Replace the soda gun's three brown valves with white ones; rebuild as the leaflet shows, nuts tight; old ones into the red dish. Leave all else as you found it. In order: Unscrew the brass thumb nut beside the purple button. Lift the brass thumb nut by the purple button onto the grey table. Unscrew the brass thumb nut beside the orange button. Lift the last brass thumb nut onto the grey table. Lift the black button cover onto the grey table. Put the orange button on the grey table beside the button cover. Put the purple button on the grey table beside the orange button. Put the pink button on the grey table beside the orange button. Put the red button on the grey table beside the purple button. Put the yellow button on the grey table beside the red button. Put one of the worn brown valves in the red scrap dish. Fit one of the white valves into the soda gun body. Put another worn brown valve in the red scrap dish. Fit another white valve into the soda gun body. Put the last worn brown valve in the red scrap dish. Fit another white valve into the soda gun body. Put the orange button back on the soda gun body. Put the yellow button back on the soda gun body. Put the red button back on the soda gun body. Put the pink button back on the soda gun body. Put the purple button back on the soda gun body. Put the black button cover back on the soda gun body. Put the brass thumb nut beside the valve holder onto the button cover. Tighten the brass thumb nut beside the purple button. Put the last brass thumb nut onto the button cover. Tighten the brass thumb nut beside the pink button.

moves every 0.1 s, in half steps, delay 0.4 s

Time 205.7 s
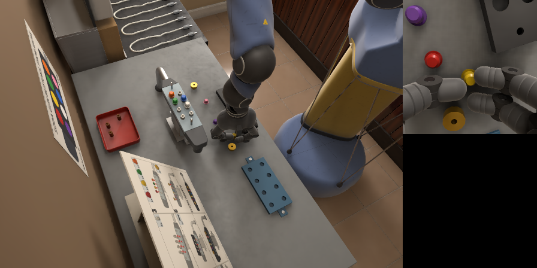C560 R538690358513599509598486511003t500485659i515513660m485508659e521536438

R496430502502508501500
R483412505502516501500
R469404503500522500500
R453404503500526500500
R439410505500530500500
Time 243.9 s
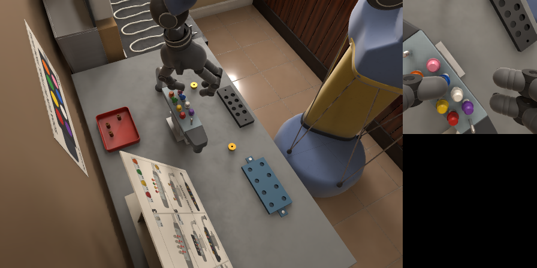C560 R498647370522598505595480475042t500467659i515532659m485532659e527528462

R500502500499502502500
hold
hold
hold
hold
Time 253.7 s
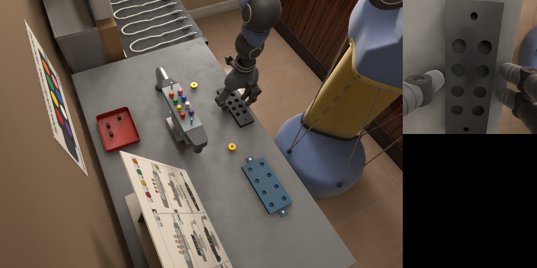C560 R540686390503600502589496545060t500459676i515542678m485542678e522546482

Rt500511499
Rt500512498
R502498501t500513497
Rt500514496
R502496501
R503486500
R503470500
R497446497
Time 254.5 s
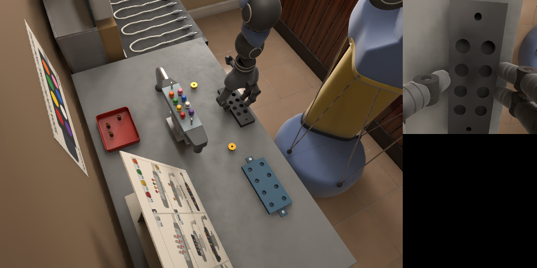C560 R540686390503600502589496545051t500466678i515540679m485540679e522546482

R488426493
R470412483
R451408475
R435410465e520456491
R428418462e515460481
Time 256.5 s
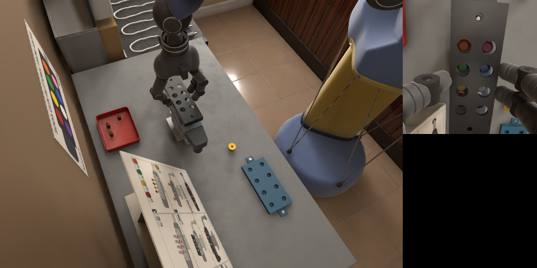C560 R493649366504600502589496545051t500467677i515541679m485541680e530524462

R502498501500502500500
R500500500501502498500
R500502500
R502502501
R503502503
R504502501
R503504500
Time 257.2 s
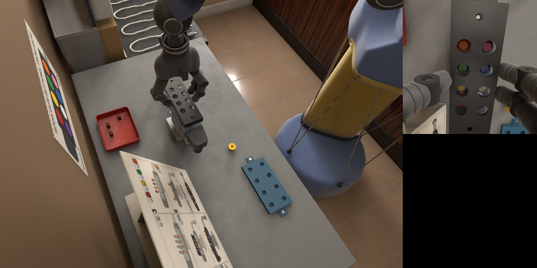C560 R493649366504600502590496544051t500467677i515541679m485541680e529524462

R502506501
R502506501
R503506503
R504506501
R503506503
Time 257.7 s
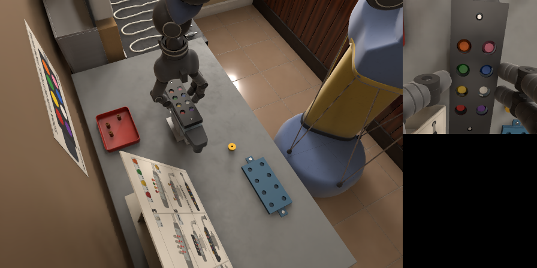C560 R493651366504600502589495544051t500467677i515541679m485541680e528525461

R502502501
hold
hold
hold
Rt500487498i500505497m500506497
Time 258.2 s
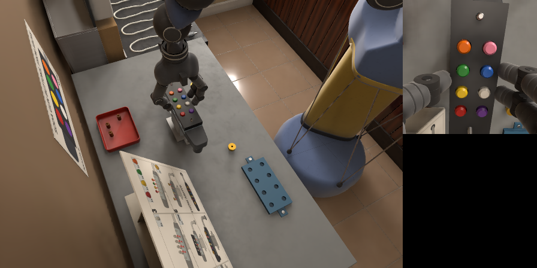C560 R493654366504600502589495544051t500467677i515541679m485541680e528526461

Rt500485498i500506496m500507496
Rt500481497i500507496m500507496
Rt500491499i500503499m500503499
R504488501t500498500i500500501m500500501
R504478501t500503501
R503468500m500498501
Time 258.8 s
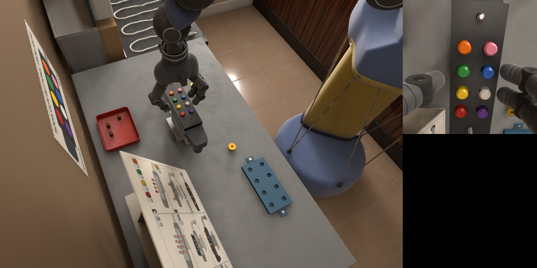C560 R493654366504600502590495544066t500456675i515545676m485545677e527526461

R502466501m500499500
R502476501
hold
hold
hold
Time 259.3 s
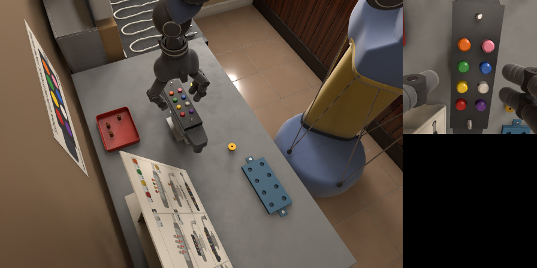C560 R493650366504600502590496544071t500453675i515546677m485546677e529525461

hold
R511490499500488500500t500506492i500491487m500491487
R523488493500472500500t500511486i500488483m500488483
R544492484499454502500t500511485i500489486m500489486
R563502476499442502500t500509490i500490494m500490494
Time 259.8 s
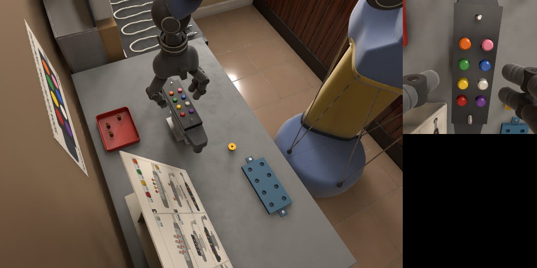C560 R493648366504600502590495544070t500453675i515546677m485546677e529523461

R581516470499434502500i500490498m500490498
R590528465499430502500i500494499m500494499
R590540465496432502500t500502500i500494500m500495500
R586548467496436499500t500505500i500496500m500496500
R582554469496440499500t500507500
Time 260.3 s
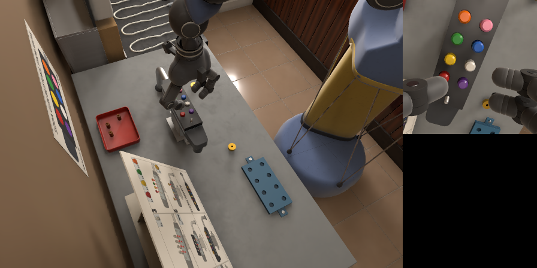C560 R502648362503600503568496573041t500467659i515530661m485530661e532519458

R576562469497444500500t500505500
R568570473497450500500t500504500
R558574480497456497500t500499500i500498500m500499500
R539568488497468497500t500502499i500497499m500497499
R525560495496480499500t500501500i500499500m500499500
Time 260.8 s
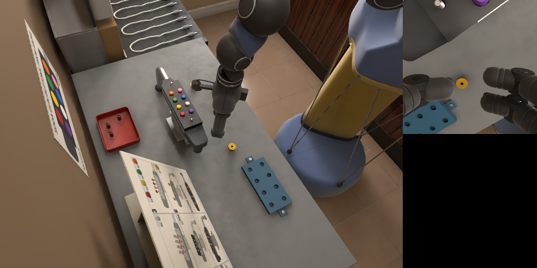C560 R524660353500600502516498599026t500474658i515522660m485522660e533517447

R514546496497490500500t500502500i500501500m500501500
R507532498
R504516501
R503504503
hold
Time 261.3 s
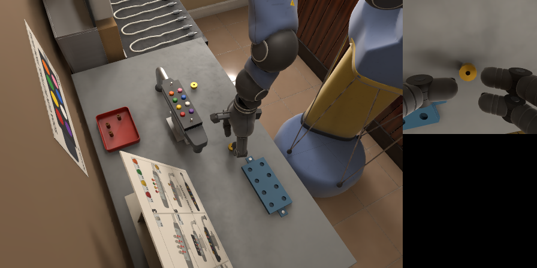C560 R535679348500600501486499599022t500476658i515520660m485520660e529522434

hold
R502510501
R500524500498500499500
R500528500
R502518501
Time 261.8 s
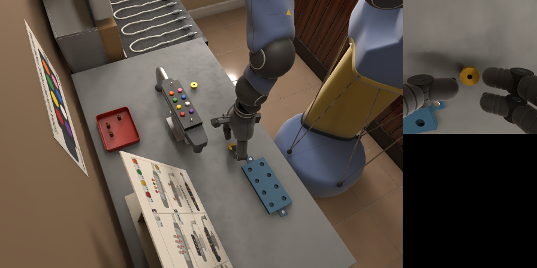C560 R535682348500600501485499599023t500477658i515522660m485522660e528525432

R502508501499500502500
hold
hold
hold
Rt500505500i500495500m500495500
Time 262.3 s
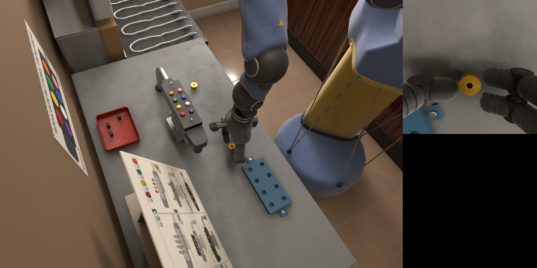C560 R535688348501600500485500599023t500477658i515522660m485522660e526528430

hold
Ri500495500m500495500
R504496501t500498500i500495500m500495500
Ri500499500m500495500
Rt500497500m500495500
Ri500502500m500495500
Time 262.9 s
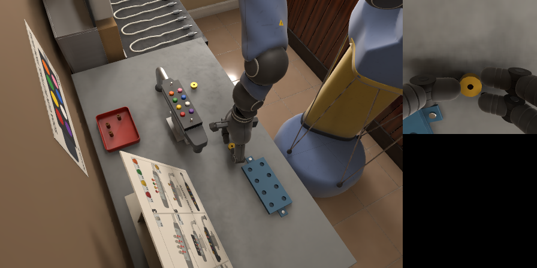C560 R535688348500600500485500599016t500480658i515519660m485519660e526528430

Rt500501500i500499500m500500499
Rt500504499i500497499m500499499
Rt500505498
R502490501i500497499m500498499
R502478501t500504498i500496498m500497498
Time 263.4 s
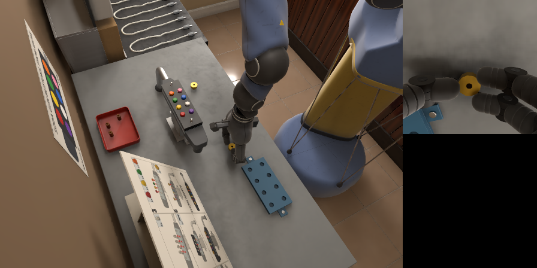C560 R535688348500600500485500599014t500478659i515517660m485512660e526528430

R502460501500494500500t500504498m500496498
R499440502500486500500t500505498i500495498
R487420503500472500500t500506498i500494498m500495498
R473404504500458500500
R456398503502444501500t500507497i500494497m500494497
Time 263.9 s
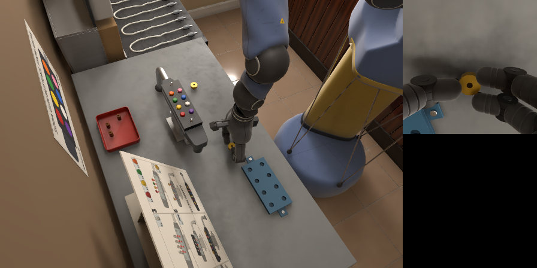C560 R535686348500600500485500599012t500480658i515515660m485513660e526527431

R443402503502436501500t500508496i500493496m500493496
R434410505502430501500
R422416507500422500500
R420430507502420501500e523472506
R425446506500426503500e506492502
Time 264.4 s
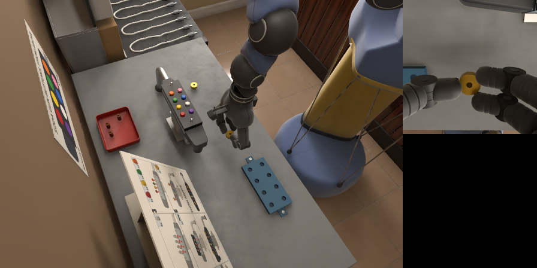C560 R529666348500600499457501590011t500480659i515515661m485513660e533516440

R438466506500434503500e502496494
R451482504500444503500
R469498503502460501500
R486510501
R497514503
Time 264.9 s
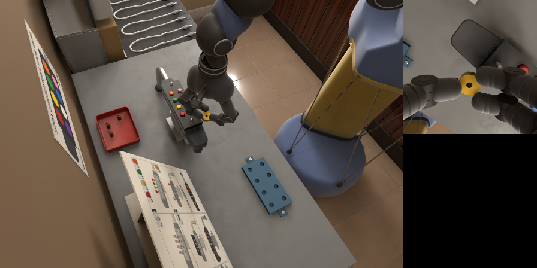C560 R510647350501600500410501544011t500480659i515515661m485513660e541506445

R502508504499500502500
hold
hold
hold
R503496500498500499500
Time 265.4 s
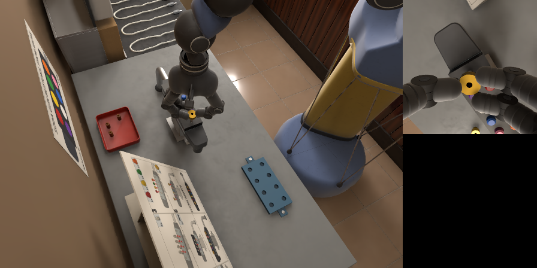C560 R502647350500600500401500516011t500480659i515515661m485513660e542505441

R502500501497500495500
R502502501496500492500
R502502501
R503502500
R503504500
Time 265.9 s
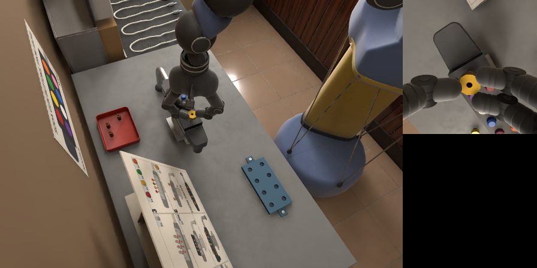C560 R502648350500600499401500516011t500480659i515515661m485513660e542506442

R503506503
R502496501
R502490501t500507496m500494497
hold
hold
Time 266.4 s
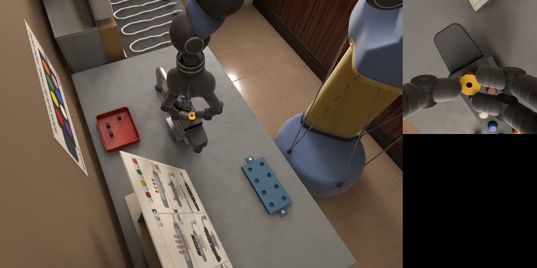C560 R502649350504600498401504516011t500480659i515515661m485513660e540508444

hold
hold
hold
R503494503496500499500
R503494503494500498500
R503496503
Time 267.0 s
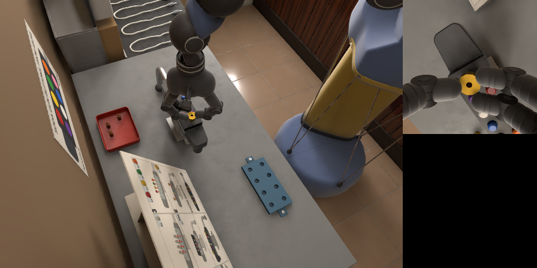C560 R502649350504600498401504516011t500480659i515515661m485513660e540508444

R503500500
R503504500t500508496
R503506503
R503506503
R502506501
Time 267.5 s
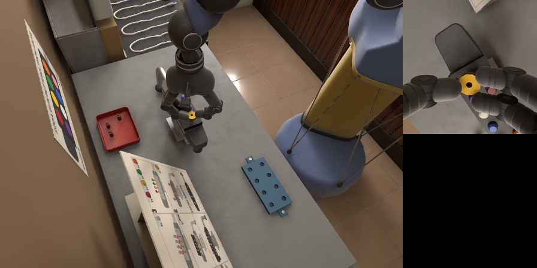C560 R502649351505600495401506516011t500480659i515515661m485513660e539509447

hold
Ri500492495
hold
hold
hold
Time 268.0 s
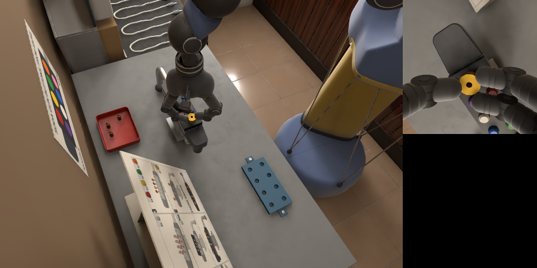C560 R502651351505600495401506516011t500480659i515515661m485513660e538510446

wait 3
R503496500500524500500
R503498500501550498500
R502498501504576495500
R502498501504594495500
R503498500505604494500
R503498500505604494500
R501496498507604495500
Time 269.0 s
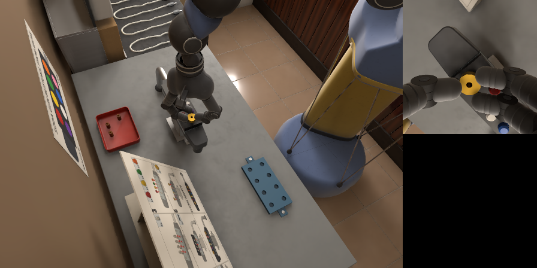C560 R502651351505600495408507538011t500480659i515515660m485513660e536512448

R500496500507604495500
R500498500507606495500
R500498500505606494500
R500498500504606495500
R500498503505606494500
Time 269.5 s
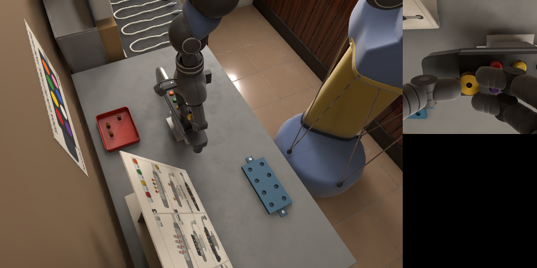C560 R502651351505600495474506596011t500480659i515515660m485513660e530521453

R500498503507604495500
R500498503507604495500
R500498503505604494500
R500498503505606494500
R502498504505606494500
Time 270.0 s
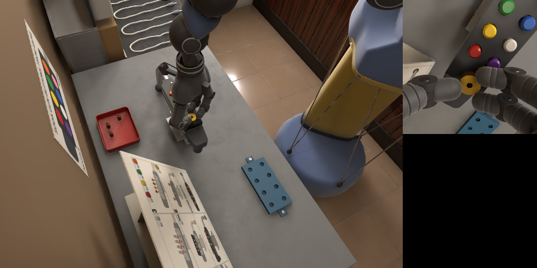C560 R502651350505600494563501578011t500480659i515515660m485513661e525530457

R502498504505604494500
R502498504505602494500m500492495
R503498503505600494500e483536502
R503498503505600494500
R503498503505600494500
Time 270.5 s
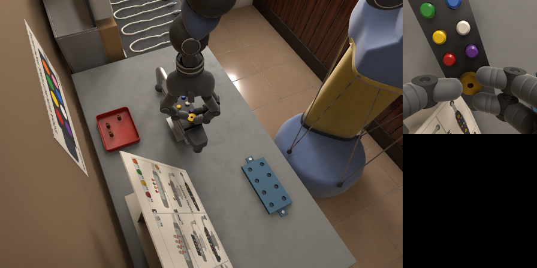C560 R502651350504600495600495496011t500481658i515515661m485514661e521538459

R503498503505602494500
R503498503505600494500
R503498503505600494500
R503498503505600494500
R503498503504596495500
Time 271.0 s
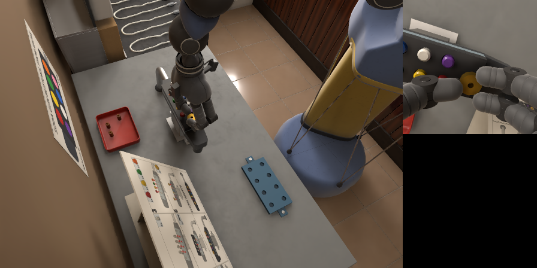C560 R502651350505600495558493419011t500481658i515515661m485514661e518545461

R502498501504594495500
R502498501502594494500e496514499
R502498501502592494500e501498498
R502498501504592495500
R502498501504576495500
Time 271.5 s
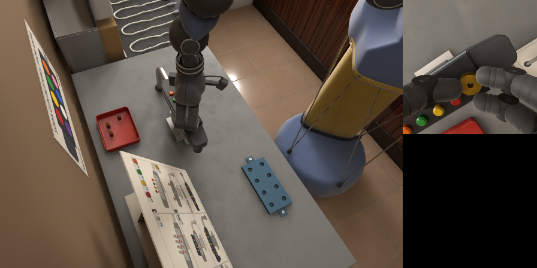C560 R502651351504600495473497404011t500481658i515515661m485514660e516549461

R502498501501542498500
hold
R503498503500500500500
hold
hold
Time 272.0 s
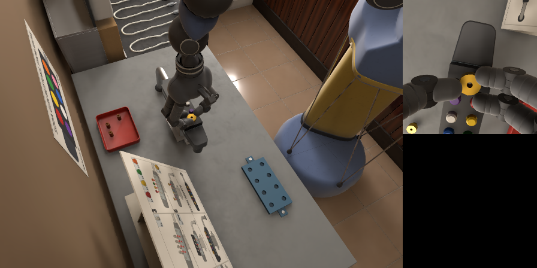C560 R502651350505600495415502448011t500480659i515515661m485514660e516550461

R503498503500496500500t500504498i500496497m500496498e500498500
R503498503499490502500t500501500i500499500m500499500e504488498
R502498501499474502500t500499500i500501500m500501500
R502498501496454502500t500497500i500503500m500503500
R502498501495430503500t500495500i500505500m500505500
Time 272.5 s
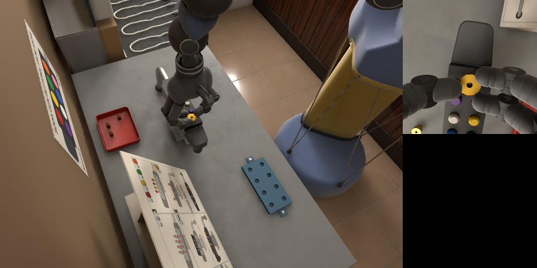C560 R502651350505600495414502449011t500480659i515515661m485514660e516550461

R503496503495410506500t500495500i500507500m500507500
R504496501495402506500t500498500i500505500
R504496501495398506500t500501500
R503496500495398506500
R502496501495398506500i500500499m500501500
